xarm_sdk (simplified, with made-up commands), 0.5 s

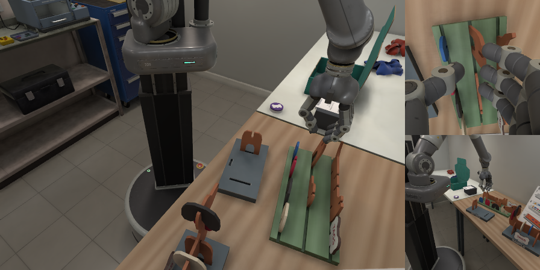R 369 461 1010, 7 8 -99, 64 77 10, 20, tips 0 -23 176, 30 20 178, 0 20 178, -30 20 178. Base. Camera 866 41 1465, -74 10 -66, 13 99 1
arm.set_servo_cartesian([368.6, 461.2, 1010.4, 174.1, 0.3, 140.3])
arm.set_gripper_position(110)
arm.move_thumb(0.0, -22.7, 176.0)
arm.move_index(30.3, 20.3, 178.3)
arm.move_middle(0.0, 20.4, 178.0)
arm.move_ring(-30.3, 20.4, 178.2)
base.move(0.0, 0.0, 0.0)

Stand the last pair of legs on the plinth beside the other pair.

arm.set_servo_cartesian([374.8, 484.0, 999.3, 173.8, 0.1, 149.7])
arm.set_gripper_position(112)
arm.move_thumb(0.0, -22.9, 176.0)
arm.move_index(30.3, 20.4, 178.3)
arm.move_middle(0.0, 20.5, 178.0)
arm.move_ring(-30.3, 20.1, 178.2)
base.move(0.4, 0.0, 0.0)
